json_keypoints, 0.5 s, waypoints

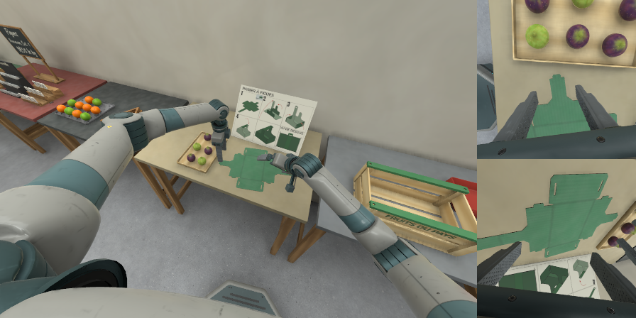R 679 -20 908, 56 39 -73, -3 89 46, 128. L 719 234 879, 0 0 -100, 100 4 0, 70. Base. Head 13 49. Camera 133 18 1555, 64 14 -76, 22 -98 0
{"right": {"points": [612.6, -67.1, 995.6, 681.6, -85.9, 874.1, 677.4, 45.8, 941.6]}, "left": {"points": [719.8, 233.8, 999.0, 764.4, 236.1, 878.8, 674.3, 232.6, 879.1]}, "base": [0.0, 0.0, 0.000], "head": [0.219, 0.854]}

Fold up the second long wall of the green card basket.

{"right": {"points": [612.8, -66.7, 995.1, 682.9, -86.1, 874.3, 678.2, 45.9, 941.0]}, "left": {"points": [719.4, 234.8, 998.8, 755.3, 235.6, 878.8, 683.3, 232.8, 878.9]}, "base": [0.0, 0.6, 0.000]}
